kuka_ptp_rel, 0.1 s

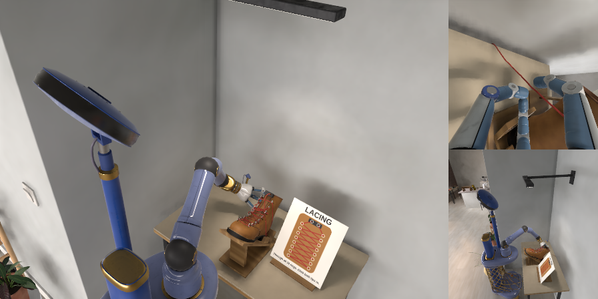R joints -23 58 1 84 101 -60 10, 671 37 922, 49 -70 -51, -48 -71 51, 21, tips 0 1 133, 24 14 143, -24 14 143. Torso joints 579. Base. Camera -517 -618 2174, 65 50 -57, 62 -79 2

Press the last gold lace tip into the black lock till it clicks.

GRIP(26.8)
SET_thumb({thumb_x 0.0, thumb_y -1.0, thumb_z 0.8})
